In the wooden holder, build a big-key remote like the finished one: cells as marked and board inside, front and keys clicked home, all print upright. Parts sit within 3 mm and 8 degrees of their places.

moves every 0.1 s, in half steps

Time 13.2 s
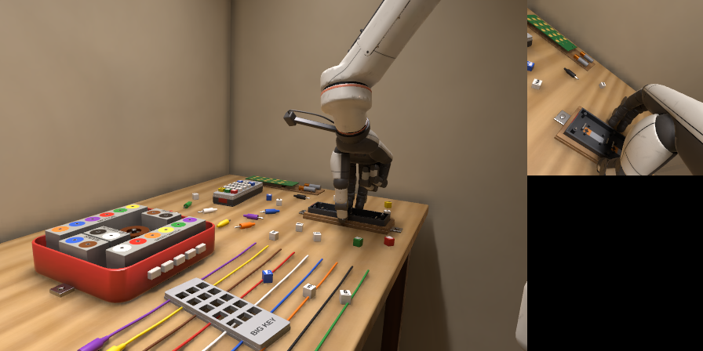C512 R548566457503600503548496587064t522523677i534608678m509609678r485560581l469559573e580430365

Rr500497508l501497507
Rt500499500r500498506l501498505
R502496498t500501500l501498508
R502490500r500500503
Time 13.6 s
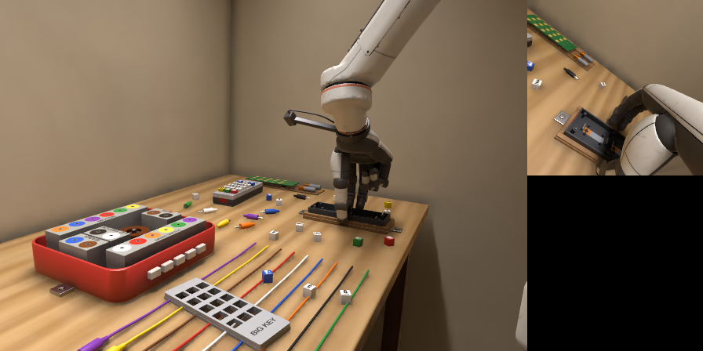C512 R548565457503600503548495587068t522521677i534611678m509612678r485558587l469556581e580430365

R500482504r500500503l501499505
R498468522498500502500r500500503l501500503
R494458536496500504500r500500503
R492462538496500504500r500500503
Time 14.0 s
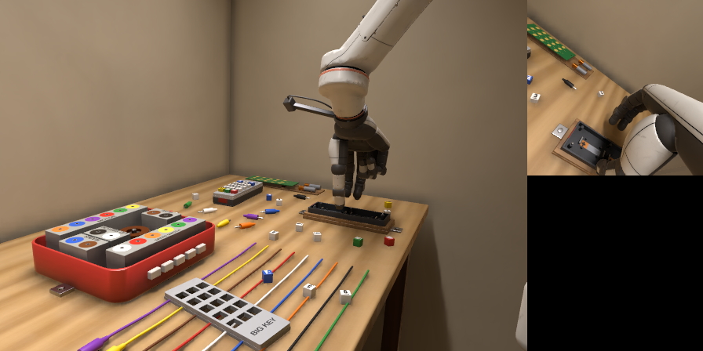C512 R547559463502600501548498587068t522522677i534611678m509612678r486558591l470555585e581430365

R494474528
R498486516500500502500r500499502
hold
R502498498
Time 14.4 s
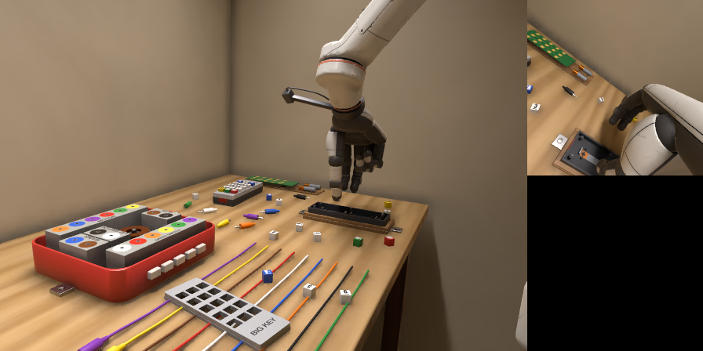C512 R546557466501600501548499587068t522522677i534611678m509612678r486557594l470556585e582430366

hold
Ri500501500
Rt500496501i499506502m499493497
Rt499485502i495518503m498470482
Rt500472500i493528500m498459460
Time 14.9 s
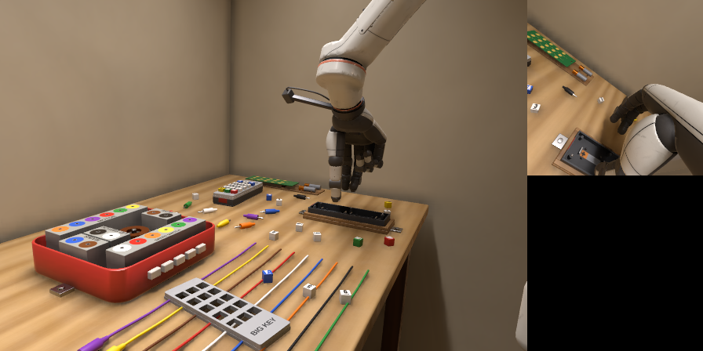C512 R546556466501600501548499588071t521517678i532619680m508601673r486557594l470556585e582430366

Rt500469498i490529497m500462441
Rt500477497i492519496m501479452
Ri497510498m501493475
Ri498503499m501499488
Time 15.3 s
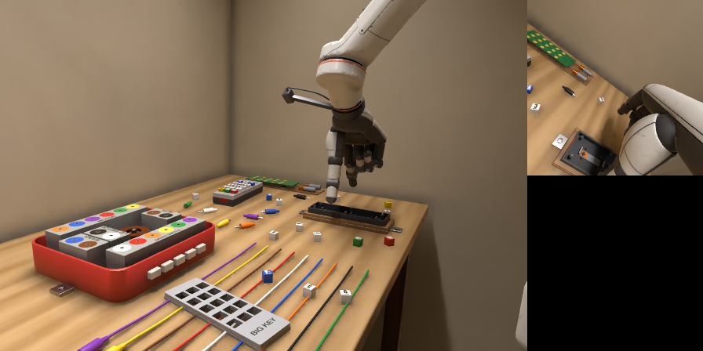C512 R546556466501600501548499587099t521485675i522648676m508562613r486557594l470556585e582430366

Ri499500500m501500493
Rt500505502i499498501
R502498502500496500500t500511501i499494501
R502498504500492500500t500516501i499489501
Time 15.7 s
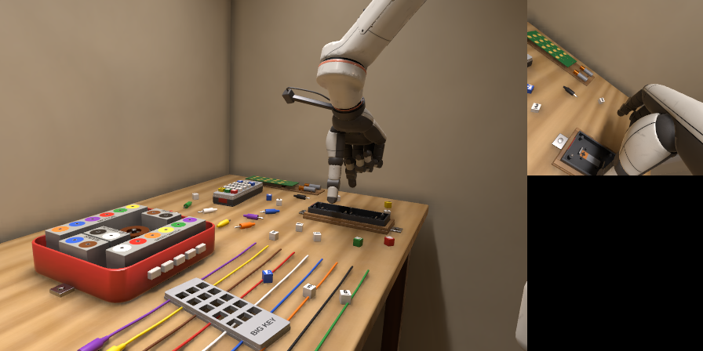C512 R546557466501600501547499588090t521491676i521643678m509562606r486557594l470556585e582430366

R504498504500490500500t501511501i500488501
R502498504500490500500i500487500
R502498508500490498500i500488500
R500496512500486498500t499501498i500488500
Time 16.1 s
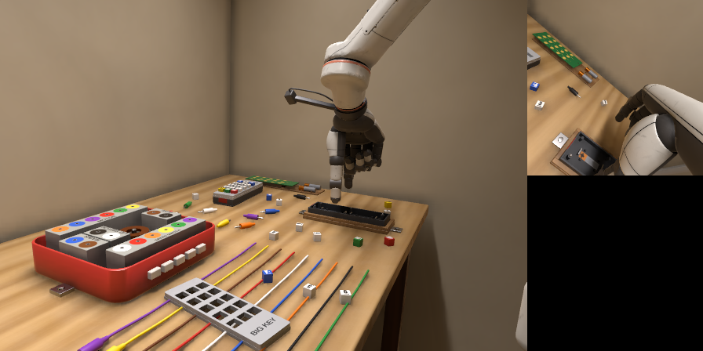C512 R546557468502600500539499592072t522500677i521626678m509562606r486557594l470556585e583430367

R498498520498480498500t499507499i500488500
R494498528498476498500t499509499i500488498
R492498530500474498500t500509500i500488492
R492496530500474498500t500510500i501488484
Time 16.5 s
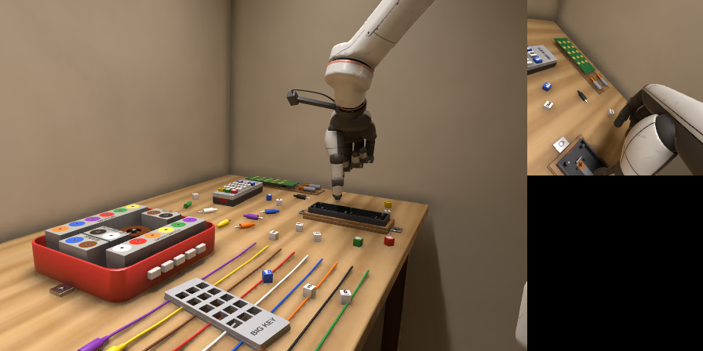C512 R544557474504600499521500598054t521510677i521609673m509562606r486557594l470556585e584431369

R492496532500474498500t500511500i502490481
R492496536502472498500t501510497i501497491
R492498538502470498500t501509493i501498494
R490498538500470498500t500510486
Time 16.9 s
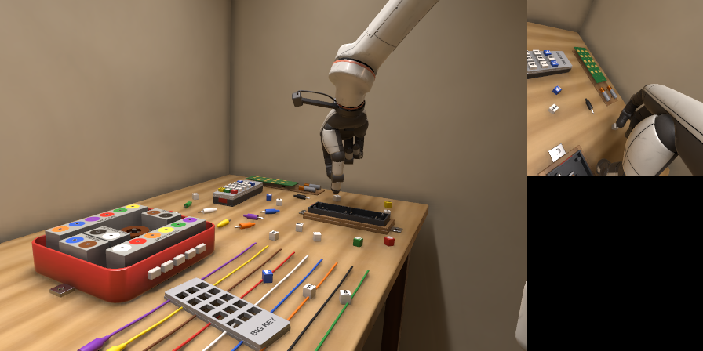C512 R542557482507600500500500600037t522523672i523602658m509562606r486557594l470556585e585434373

R488496538500470498500t501510482i500499500
R490496538502472498500t501515494i501493497m500500498r500501498l500500498
R490496538502472498500t499497504i500500499m499500500r500501500l501500500
R490498536502470498500t500498498i500501499
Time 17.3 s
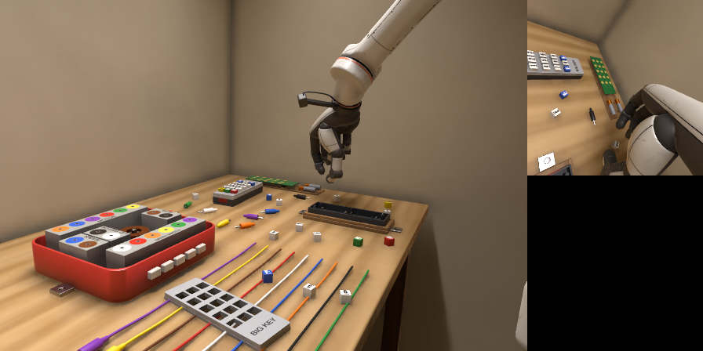C512 R539556491510599502477500597026t522532665i524599655m509562605r486557593l470556584e585438378

R492498536502470500500t501497491m500500501r500500501l500500501
R492498536502470500500t501501490
R492498538502470498500t500500496
R492500538502470498500t500500499
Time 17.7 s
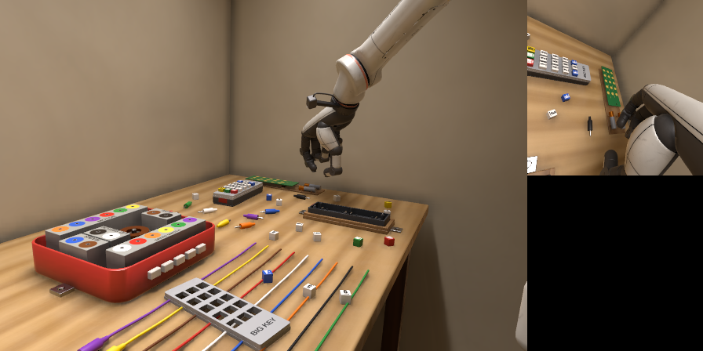C512 R537557499512599505455501589028t523532655i523601656m509562606r486557594l469555585e586443384

R492504534502472500500l501500500
R494508532502472500500
R494508532502470500500
R492510532502470500500
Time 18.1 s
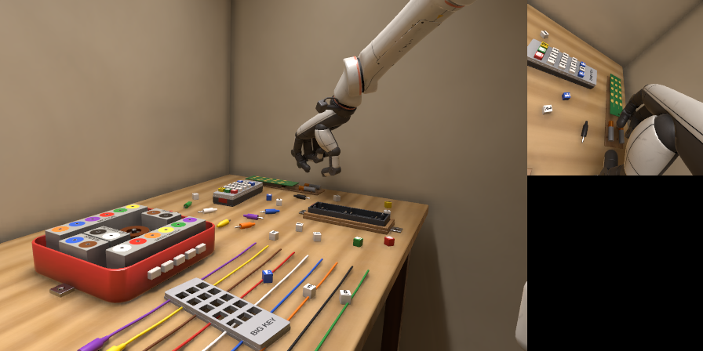C512 R536558506512599508439501579028t523532655i523601656m509562606r486557594l470556585e587451390

R492510530502472500500
R494512526502474500500
R496514522502476500500
R496516518502478502500
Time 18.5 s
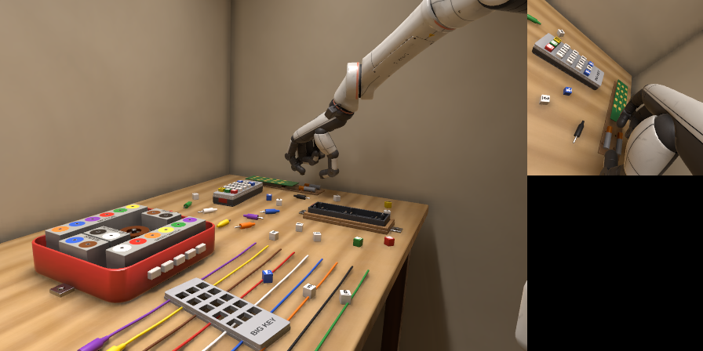C512 R534562513511599512422501563028t523532655i523601656m509562606r486557594l470556585e588460396

R496516516502480502500
R496514516502480500500
R498512512502484500500
R500510508502490500500
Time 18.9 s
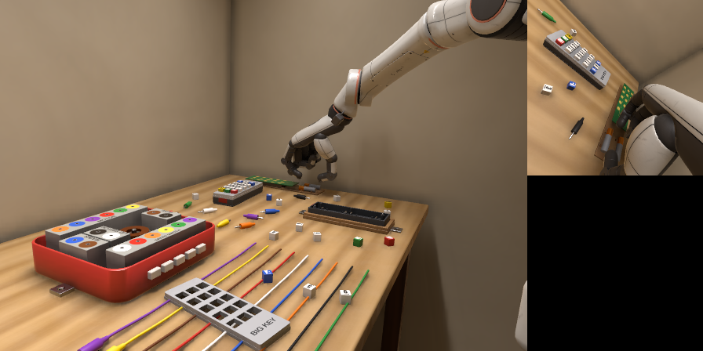C512 R533565517510598515415501552028t523532655i523601656m509562606r486557594l470556585e588469400

R502508506502494502500
R500508504500496502500
R500508502500498500500
R500506500500498500500
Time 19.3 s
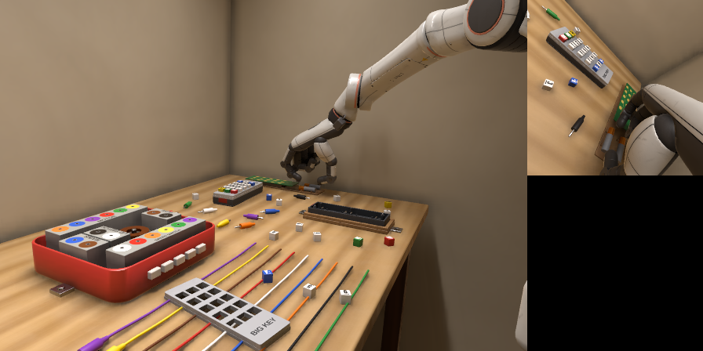C512 R533567518509598515413501549028t523532655i523601656m509562606r486557594l470556585e588473401

R500502500
hold
R502498498
hold
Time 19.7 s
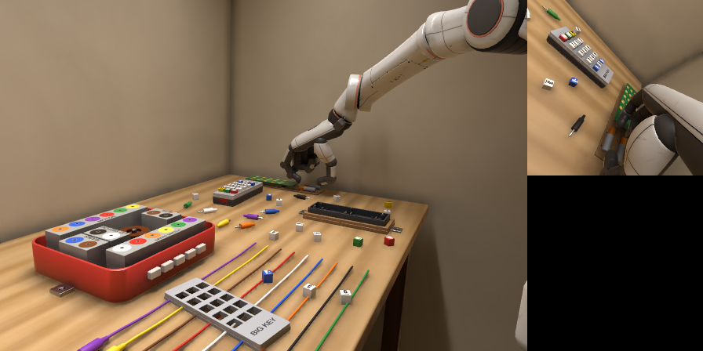C512 R533568518509598515413500549028t523532655i523601656m509562606r486557594l470556585e588474402

hold
R498498502500498500500
R494500504500498498500
R494508502
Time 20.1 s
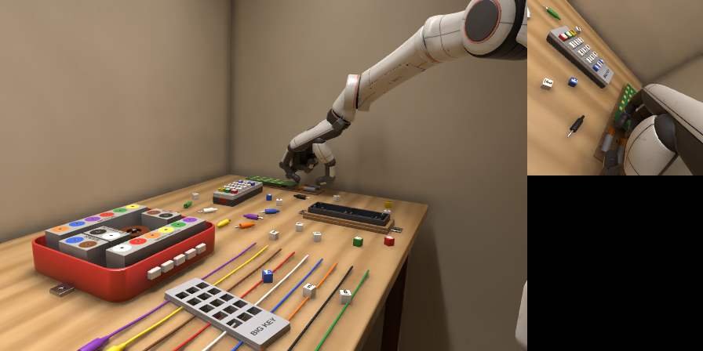C512 R532568519510598515412501548028t523532655i523601656m509562606r486557594l470556585e588476402

R498512498
R502512498
R502508498
R502504498
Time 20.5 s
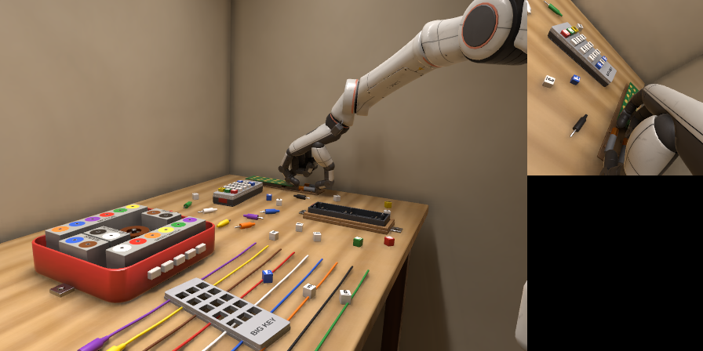C512 R532571519510598515412501548028t523532655i523601656m509562606r486557594l470556585e588478403

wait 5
R500496498
hold
hold
hold
Rt501508500i501495500
hold
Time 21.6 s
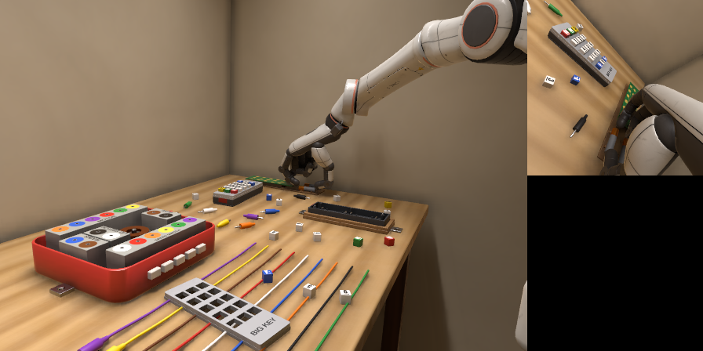C512 R531571519510598515412501548024t524535655i524599656m509562606r486557594l470556585e588478403

Ri501495500
Rt500501499i500498499
Rt500505497i501493497m500500496r500500497l500500497
Rt500509496i501490496m500499495r500500496l501500496
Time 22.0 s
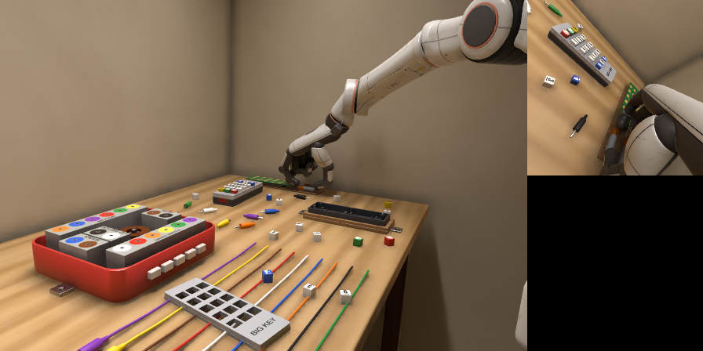C512 R531571519510598515412501548024t524535655i524599656m509562603r486557592l470556583e588478403

R502496498t501511496i502489496r500500496
R502494498m500500495r500500496l501501496
R502486498m500500495r500500496
R502478498t501512497r500501496l501501497
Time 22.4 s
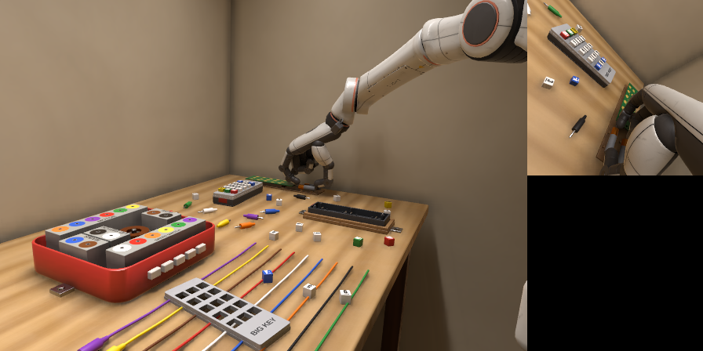C512 R531569519510598516412501548023t524535655i524599656m509561597r486557587l470557579e588477402

R504470486m500500496r500501496l500501497
R506466468498500502500m500500496r500501496l500501497
R510466446496500504500
R514480424494500504500m500501496r500501496l500501497
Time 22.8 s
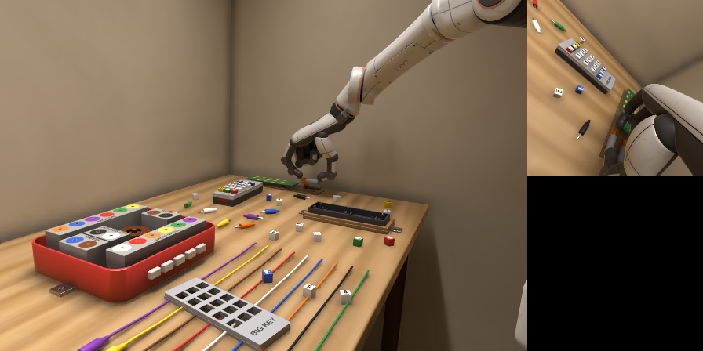C512 R533563510508599514413500548023t524535655i524599657m509561593r486558583l470558575e589465399

R518492406492500504500
R520498394490500504500
R520500386488500504500m500502498r499502498l500501499
R520500384488500504500
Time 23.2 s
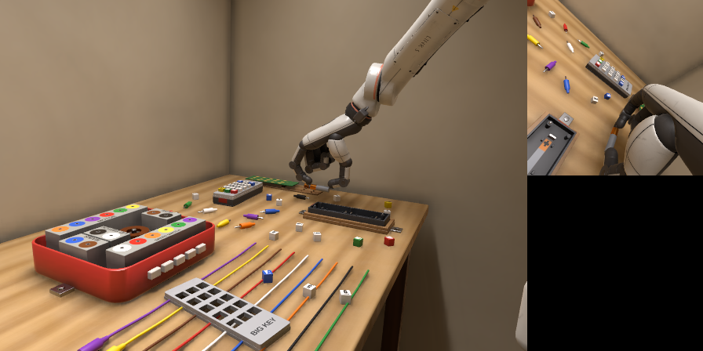C512 R537563487504600508413500549024t524535655i524599657m509563589r486560580l469559573e592445388

R520500384488500504500
R520502390488498504500
R518506404490498504500
R514506434492500502500
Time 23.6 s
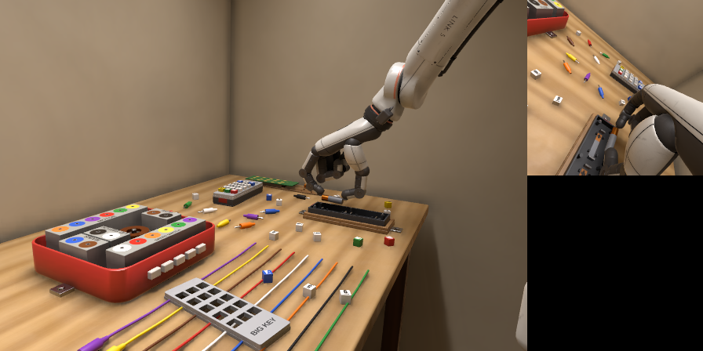C512 R541563465501600503413499549025t524535655i524599657m509564589r486560579l469560573e596433377

R508504460494500502500
R502502482
hold
hold
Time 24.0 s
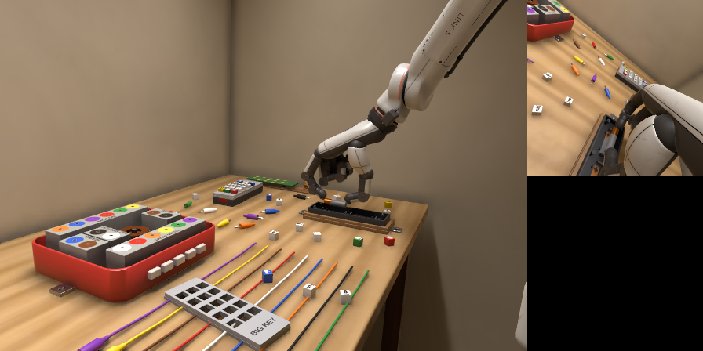C512 R541564461500600501413500549025t524535655i524599657m509564589r486560579l469560573e597431375

R502498500498500500500
hold
R500500500498500500500
R498506500496500498500
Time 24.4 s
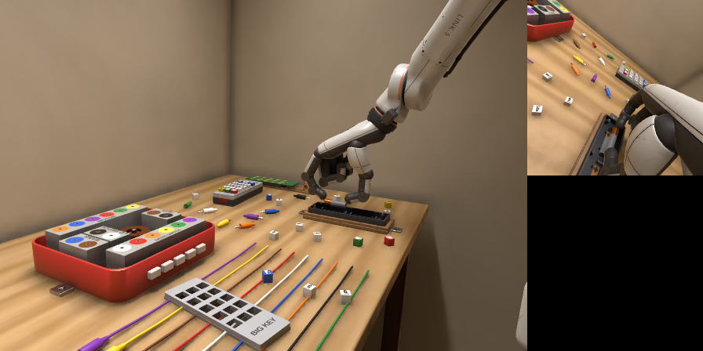C512 R541564462501600500413501549025t524535655i524599657m509564589r486560579l469560573e596432376

R498512502496500496500
R500512500
R500508498498500500500
R500504500
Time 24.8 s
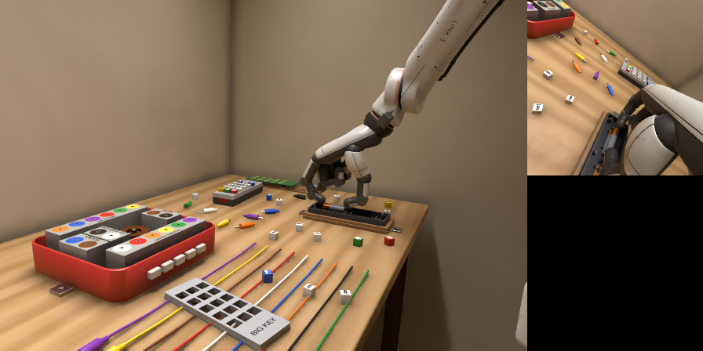C512 R541567462502600497413503549025t524535655i524599656m509564589r486560579l469560573e595433378

R502504500
R502504498
R502504498
hold
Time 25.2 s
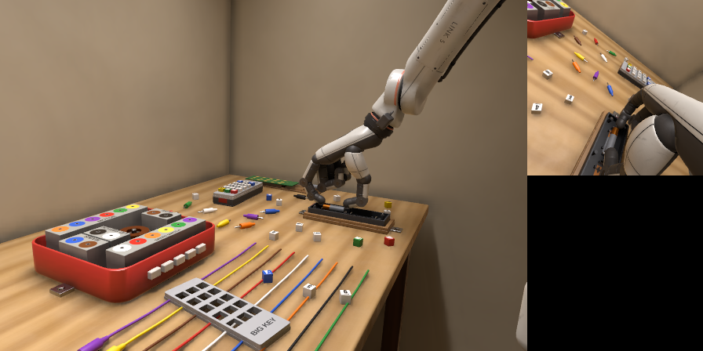C512 R541567462502600497413503549025t524535655i524599656m509564589r486560579l469560573e595434378

hold
hold
R502500498t501508497i501493498
R502496498t500502500i500498500
R502494498t500499500i500501500
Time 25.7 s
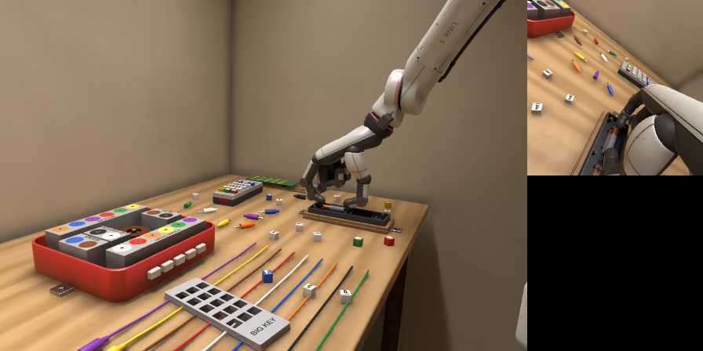C512 R541567462502600497413503549025t524535655i524599657m509564589r486560579l469560573e595434378

R500492498t500498500i500502500
R500488498t500497500i500503500
R504484496t500497500m500498506r500500504l501497503
R518488490502500498500i499501500m500497510r500498505l500498504
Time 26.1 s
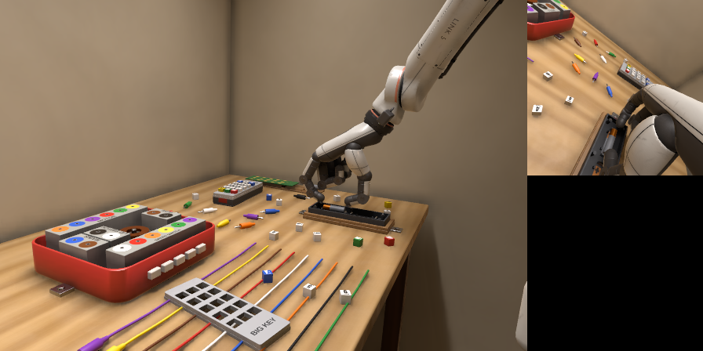C512 R541565462502600497413503549028t524533655i524601657m509564590r486560580l469559573e596433377

R530494482m500498512r500496506l501497508
R536498478500500498500m500500509r500498507l500500505
R532500482500500498500m500501506l501499503
R518508488m500500504r500500506l501500502
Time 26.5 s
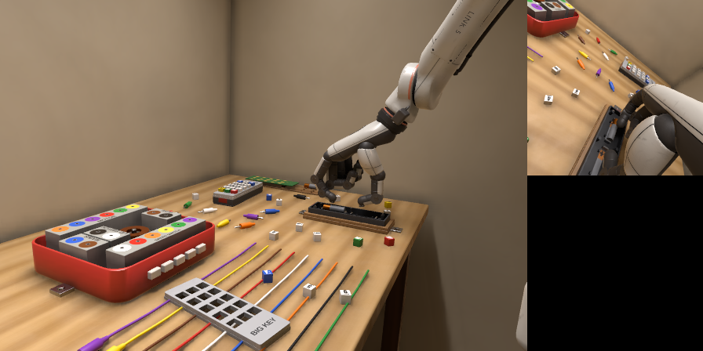C512 R547565458504600499413504549028t524532655i523601657m509562603r486557589l469557580e599430374

R506516494r500500503l501500502
R502524500500500498500r500500503l501500502
R502528500t499500499r500500502l500500502
R502524498l500500502
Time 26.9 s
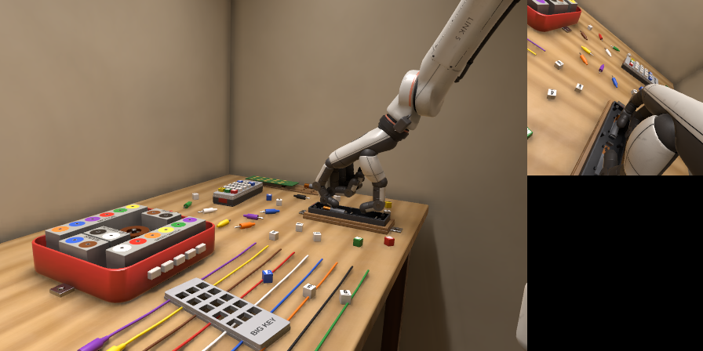C512 R548569458504600499413504549027t524532655i524600655m509561605r486557593l470556583e598431376

Rl500499502
Ri499503503
hold
Ri499504504l501500500
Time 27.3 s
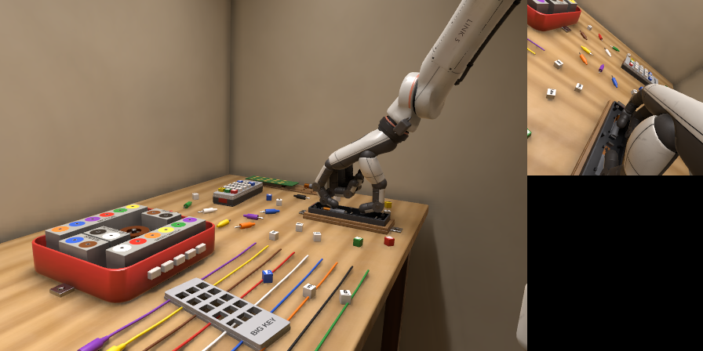C512 R548569458503600499413503549027t523532654i524599654m509561605r486557594l470555584e598431376

hold
R504510496i499505505
R504496496
R504480498i498506505
R500480514502500496500
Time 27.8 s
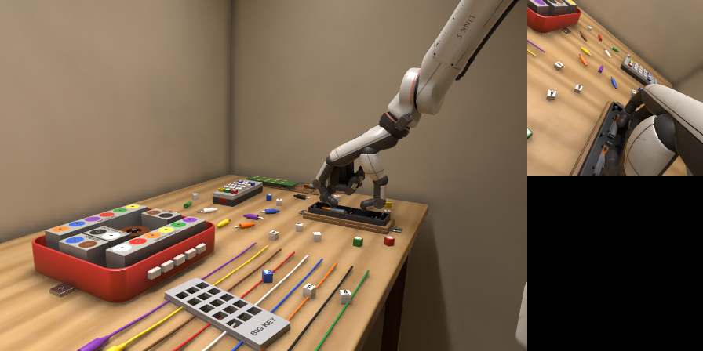C512 R548566458504600499413504549030t523532654i522604659m509561605r486557594l470555584e598430375

R494486538506500496500i500500499
R486492572512500494500i501497497
R480492602520500492500
R478494618524498490500
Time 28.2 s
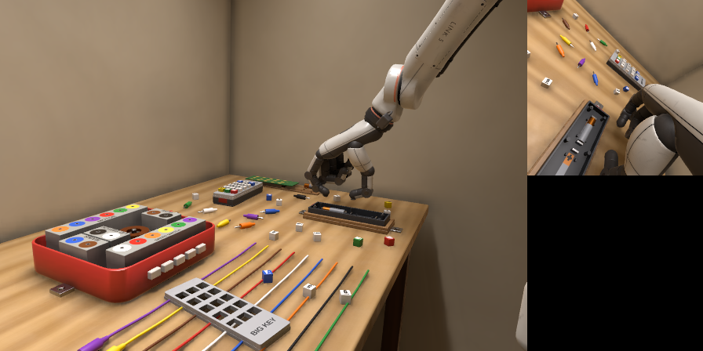C512 R545565477510599509413504549028t523532654i523602656m509561605r486557594l470555584e596435380

R478496622524498490500
R476496626526500490500i500499500
R476496624526500490500
R476496624526500492500
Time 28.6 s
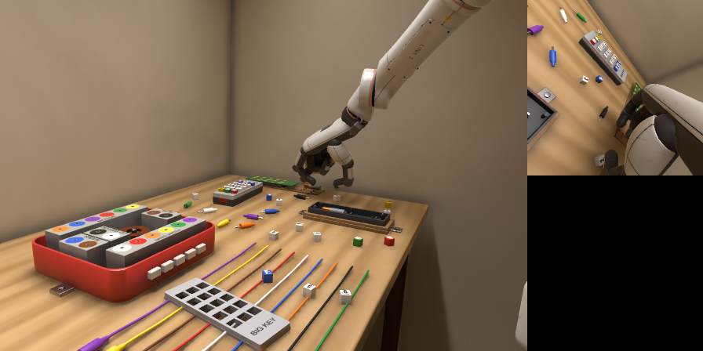C512 R541565505518595525413503549028t523532654i523601656m509561605r486557594l470555584e591449390

R476498620526498492500
R480504598524498494500
R484508570518498496500
R490508538512500498500
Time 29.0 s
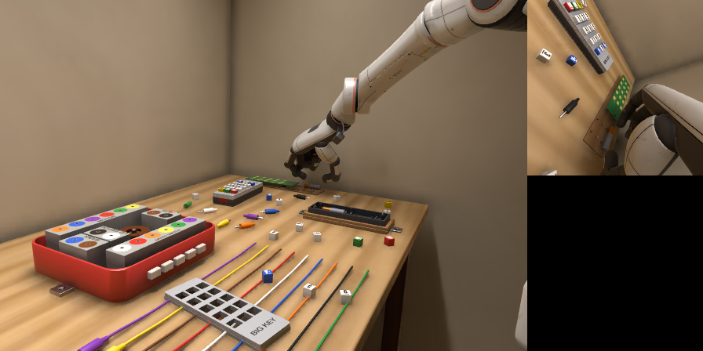C512 R537567525522590536413502549028t523532654i523601656m509561605r486557594l470555584e587466398

R496508514508500500500
hold
hold
hold
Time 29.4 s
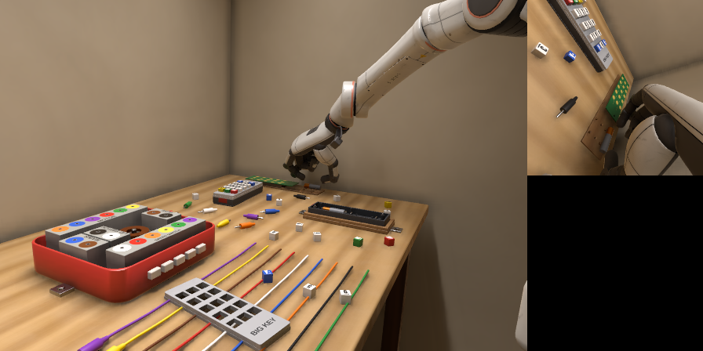C512 R537568526522590539413500549028t523532654i523601656m509561605r486557594l470555584e586468399

hold
R498498502
R498500504
R498508502
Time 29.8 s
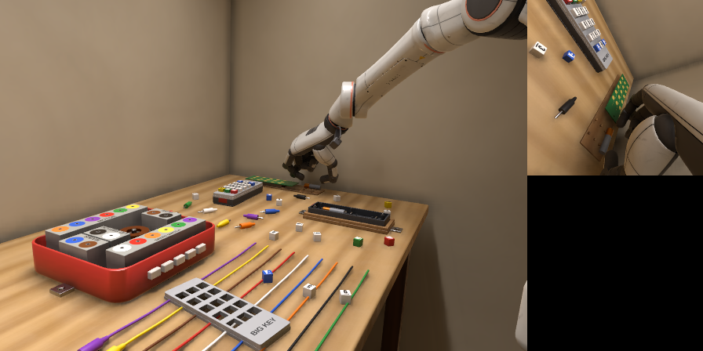C512 R536568527522590539413500549028t523532654i523601656m509561605r486557594l470555584e586469399

R500514498
R502514498
R502508498
hold
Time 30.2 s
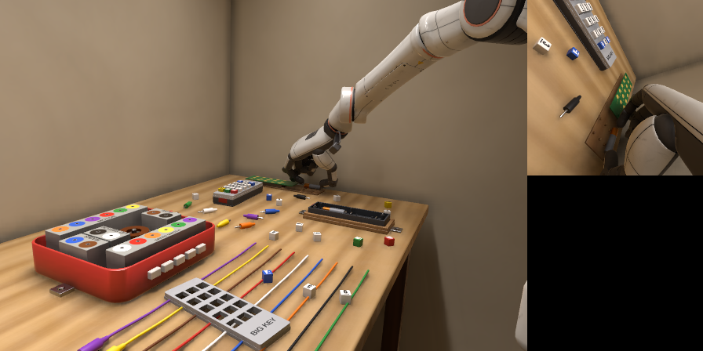C512 R536571527522590539413500549028t523532654i523601656m509561605r486557594l470555584e586471400

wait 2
Rt501508500i500495500
hold
Ri500495500
Rt500501499i500498499
